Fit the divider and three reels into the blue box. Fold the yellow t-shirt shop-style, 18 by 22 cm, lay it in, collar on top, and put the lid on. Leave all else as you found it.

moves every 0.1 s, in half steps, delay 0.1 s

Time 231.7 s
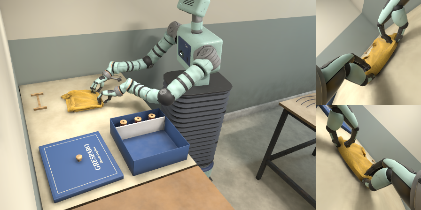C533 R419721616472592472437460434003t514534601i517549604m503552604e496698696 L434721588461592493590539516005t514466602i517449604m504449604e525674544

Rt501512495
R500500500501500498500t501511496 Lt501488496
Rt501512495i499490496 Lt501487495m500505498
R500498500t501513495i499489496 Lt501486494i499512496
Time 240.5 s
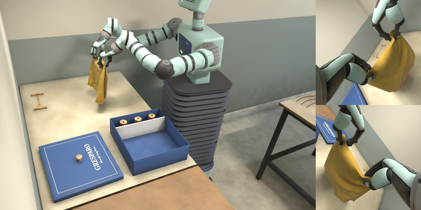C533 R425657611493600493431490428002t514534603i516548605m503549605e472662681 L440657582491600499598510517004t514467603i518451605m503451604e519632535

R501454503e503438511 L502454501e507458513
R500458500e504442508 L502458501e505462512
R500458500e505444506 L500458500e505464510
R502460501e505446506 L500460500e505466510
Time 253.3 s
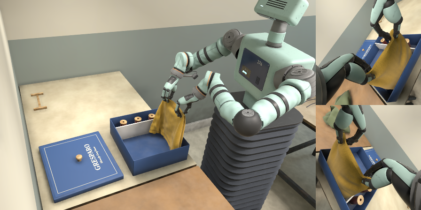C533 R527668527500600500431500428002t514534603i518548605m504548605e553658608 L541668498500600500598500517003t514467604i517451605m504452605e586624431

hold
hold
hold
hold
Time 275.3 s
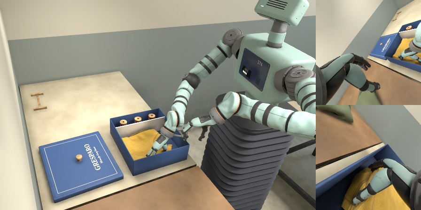C533 R519719480502600495422499437080t513490603i518589604m503590605e556661567 L547657446486599498598514514049t512491605i518430605m503430605e631602401

R499476496498504499500
R498476493496504499500
R495476490496504499500
R492478487496506499500
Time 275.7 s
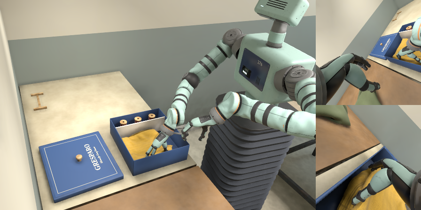C533 R518714478503600493421498439080t513490603i518589604m503590605e556660566 L547657446486599498598514514049t512491605i518430605m503430605e631602401

R492482487497508497500
R490486484495508496500
R488490484494508498500
R488494486494508498500
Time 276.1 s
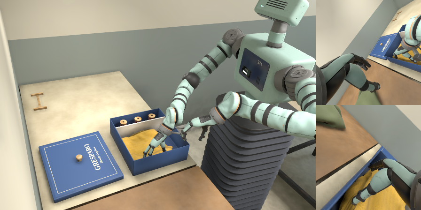C533 R516712474504599490418498443080t513490603i518589604m503590605e555658563 L547657446486599498598514514049t512491605i518430605m503430605e631602401

R489496488494508498500
R488500490494510498500
R490502493496508499500
R493504496496506499500
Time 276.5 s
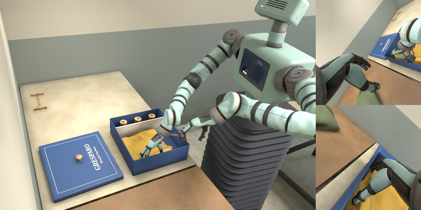C533 R513712470505599486413498450080t513490603i518589604m503590605e556656558 L547657446486599498598514514049t512491605i518430605m503430605e631602401

R494504498496506499500
hold
hold
hold
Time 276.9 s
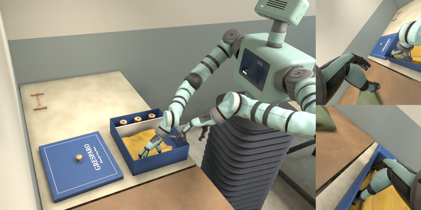C533 R511713469506599484412497453080t513490603i518589604m503590605e557656556 L547657446486599498598514514049t512491605i518430605m503430605e631602401

R501498503
R501502503496502499500
R502504501495504496500
R502506501
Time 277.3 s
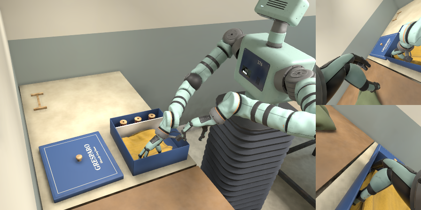C533 R512714469506598482411497454080t513490603i518589604m503590605e557656556 L547657446486599498598514514049t512491605i518430605m503430605e631602401

R502508501496502499500
R501508503
R503508503
R503508503
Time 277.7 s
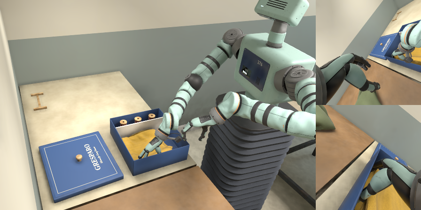C533 R512716469507598480411497455080t513490603i518589604m503590605e558656555 L547657446486599498598514514049t512491605i518430605m503430605e631602401

R501508503
R501508503
R501506503
R501506504
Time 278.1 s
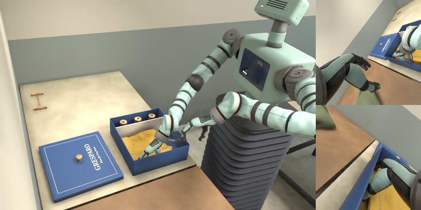C533 R512719469507598480411497455080t513490603i518589604m503590605e559656554 L547657446486599498598514514049t512491605i518430605m503430605e631602401

R501504504
R501502504
R501502504
hold
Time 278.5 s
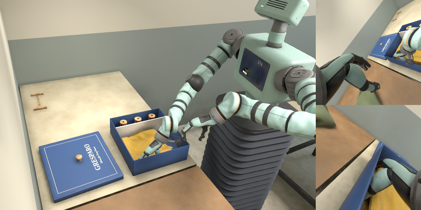C533 R512720469507598480411497455080t513490603i518589604m503590605e559656554 L547657446486599498598514514049t512491605i518430605m503430605e631602401

hold
hold
R501496504502498501500
R500496506504494501500
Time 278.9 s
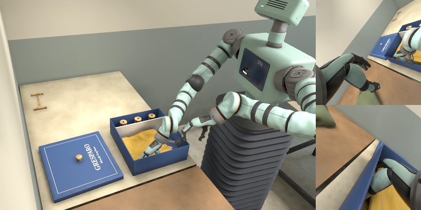C533 R512721469507598481411498455080t513490603i518589604m503590605e559656553 L547657446486599498598514514049t512491605i518430605m503430605e631602401

R498496508505494504500
R498496508505494504500
R498496508505492504500
R498496508505492504500
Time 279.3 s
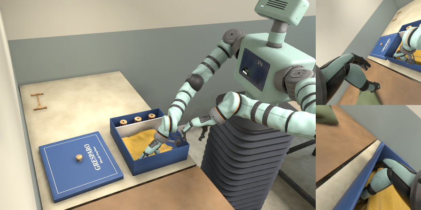C533 R511721470506599485413498450080t513490603i518589604m503590605e558656554 L547657446486599498598514514049t512491605i518430605m503430605e631602401

R499496510506494502500
R499496510504494501500
R500496508503494503500
R500496508505492504500
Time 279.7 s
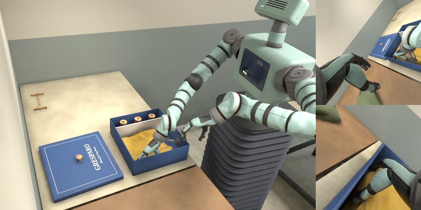C533 R510720472505599489416498446080t513490603i518589604m503590605e557655554 L547657446486599498598514514049t512491605i518430605m503430605e631602401

R498498508505492504500
R498498508505494504500
R499496510505494504500
R499496510505494504500
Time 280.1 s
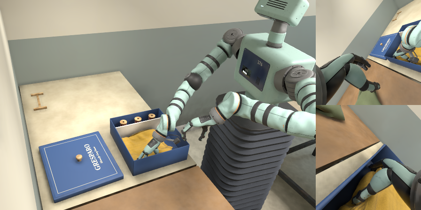C533 R509721473502600493419498441080t513490603i518589604m503590605e557655555 L547657446486599498598514514049t512491605i518430605m503430605e631602401

R500496508505494504500e492490500
R500496508503492503500
R498496508503492503500
R498496508505494504500
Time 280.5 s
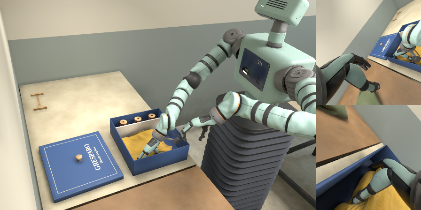C533 R509721475500600497423498437080t513490603i518589604m503590605e555654556 L547657446486599498598514514049t512491605i518430605m503430605e631602401

R500496508503494503500
hold
R501498503500500500500
hold
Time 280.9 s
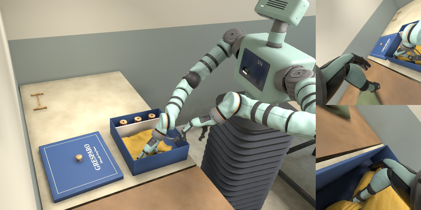C533 R508721476498600499425498434080t513490603i518589604m503590605e555654557 L547657446486599498598514514049t512491605i518430605m503430605e631602401

R501496503
hold
R503492503
R504484501498500499500
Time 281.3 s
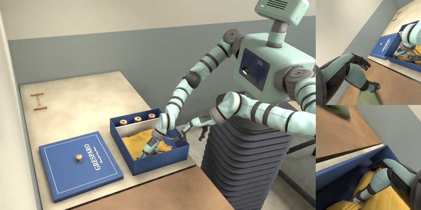C533 R508720475499600499425498434080t513490603i518589604m503590605e555653556 L547657446486599498598514514049t512491605i518430605m503430605e631602401

R504478501
R506474500498500499500
R508470500496500499500
R508468500496500499500
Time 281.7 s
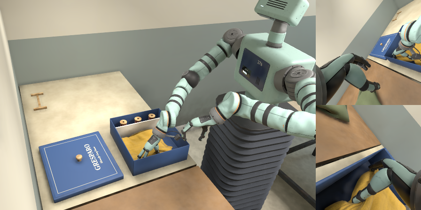C533 R509716475499600498425498434080t513490603i518589604m503590605e554654558 L547657446486599498598514514049t512491605i518430605m503430605e631602401

R512468502496500499500
R515470505494500498500
R517472505495502496500
R519474506497502497500
